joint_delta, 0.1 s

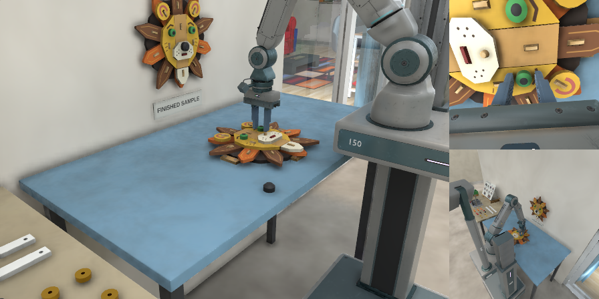R joints 84 36 0 124 -1 20 -82, 105 -406 868, 0 0 -100, -2 -100 0, 33. Torso joints 571. Base. Camera 1110 276 1302, -71 -59 -39, -64 77 -1

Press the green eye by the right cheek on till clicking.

R500504500500500496500500 B500500500
